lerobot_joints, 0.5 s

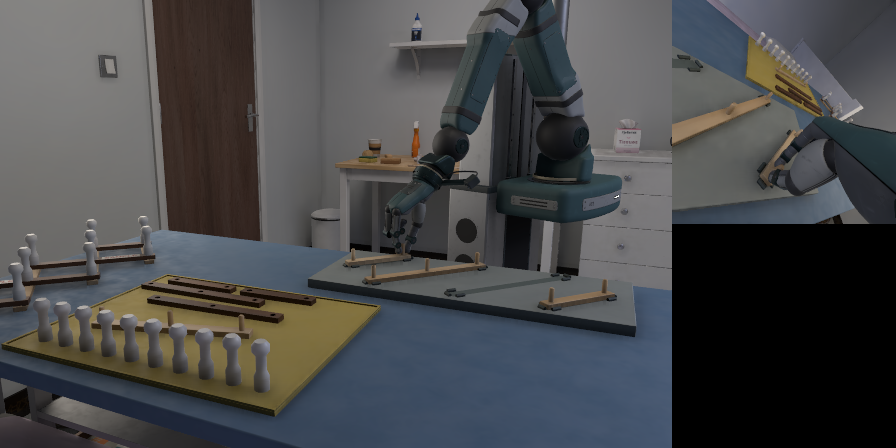R joints 106 20 137 -18 -4, -48 -437 824, -5 -5 -100, -22 -97 6, 0, tips 15 35 124, 16 55 125, 7 44 69. Torso joints 549. Base. Camera 690 -1303 1127, -72 66 -22, 68 73 -1
{"j1.pos": 105.5, "j2.pos": 20.3, "j3.pos": 136.9, "j4.pos": -17.8, "j5.pos": -3.5, "grip.pos": 0, "thumb_x.pos": 15.4, "thumb_y.pos": 35.2, "thumb_z.pos": 124.3, "index_x.pos": 16.5, "index_y.pos": 54.8, "index_z.pos": 125.3, "middle_x.pos": 6.7, "middle_y.pos": 44.0, "middle_z.pos": 69.2, "t1.pos": 549.2, "forward.pos": 0.0, "left.pos": 0.0, "turn_left.pos": 0.0}

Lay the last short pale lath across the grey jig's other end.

{"j1.pos": 105.4, "j2.pos": 20.6, "j3.pos": 136.9, "j4.pos": -18.1, "j5.pos": -3.4, "grip.pos": 1, "thumb_x.pos": 15.9, "thumb_y.pos": 38.5, "thumb_z.pos": 123.5, "index_x.pos": 16.9, "index_y.pos": 52.0, "index_z.pos": 124.2, "middle_x.pos": 6.7, "middle_y.pos": 44.0, "middle_z.pos": 69.0, "t1.pos": 549.2, "forward.pos": 0.0, "left.pos": 0.0, "turn_left.pos": 0.0}
